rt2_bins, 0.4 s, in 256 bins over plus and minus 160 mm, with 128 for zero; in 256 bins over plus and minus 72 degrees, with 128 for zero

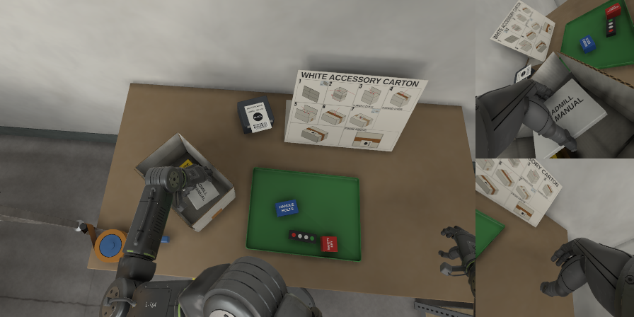R 523 -138 228, 4 1 -100, 94 34 4, 41, tips 13 12 105, 18 67 105, 3 66 105, -10 66 103, -23 68 92. L 178 502 156, -16 2 -99, -97 20 16, 81, tips 14 9 104, 17 -87 105, 3 -86 105, -11 -86 102, -23 -79 90. Base. Camera 109 259 1066, 23 22 -95, 68 -73 0

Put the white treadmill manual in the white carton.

0 128 128 128 128 128 128 123 128 128 128 128 128 128 128 128 128 128 128 128 128 128 128 128 128 65 128 128 128 39 127 128 128 128 127 128 128 128 128 128 128 128 128 128 128 128 128 128
